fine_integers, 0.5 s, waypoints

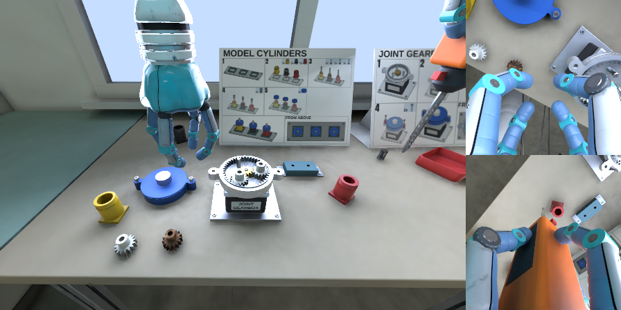R 374 -243 1164, 0 0 -100, 100 0 0, 35, tips 0 -24 122, 23 0 122, 0 24 122, -25 0 122. L 394 73 1004, 0 0 -100, 98 -19 0, 33, tips 0 23 123, 23 0 123, 0 -23 123, -22 0 123. Base. Head 0 35. Camera 164 0 1158, 82 0 -58, 0 -100 0
37365,-24292,116401,-22257,-22164,52,3515,0,-2440,12241,2341,0,12227,0,2415,12225,-2525,0,12243,39440,7315,100390,-24202,-19965,-13,3251,0,2274,12268,2314,0,12301,0,-2316,12288,-2167,0,12297,0,0,0,14,6126

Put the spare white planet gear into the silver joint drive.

37349,-24284,116490,-22263,-22171,56,2013,0,234,10757,-1247,0,9832,0,-1175,9830,1173,0,9748,33753,16101,95513,-24154,-19932,34,3128,0,2195,12271,2331,0,12289,0,-2334,12281,-2164,0,12309,-3,0,0,42,6118
